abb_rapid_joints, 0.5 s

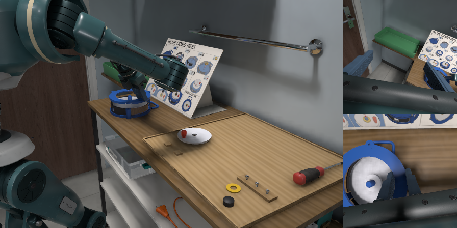R joints 49 45 -65 112 -146 91 84, 486 -221 80, 43 -18 -88, -42 -91 -2, 25. L joints 30 81 -2 137 -111 57 36, 451 265 417, 87 -31 -38, -34 -94 -1, 110. Torso joints 383. Base. Camera -541 -697 459, 88 30 -38, 32 -95 0
T_ROB_R: MoveAbsJ [48.7,44.7,-65.2,112.1,-146.1,90.5,83.5], vmax, fine, tool0;
T_ROB_R: g_MoveTo 25.1;
T_ROB_L: MoveAbsJ [29.8,81.3,-2.0,137.1,-111.3,56.6,35.8], vmax, fine, tool0;
T_ROB_L: g_MoveTo 110.0;
Set_torso [382.9];
Set_base [0.0,0.0,0.0];

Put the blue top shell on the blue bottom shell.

T_ROB_R: MoveAbsJ [48.3,44.1,-65.9,111.3,-146.7,90.5,83.4], vmax, fine, tool0;
T_ROB_R: g_MoveTo 0.0;
T_ROB_L: MoveAbsJ [29.7,81.3,-2.0,137.1,-111.3,56.6,35.8], vmax, fine, tool0;
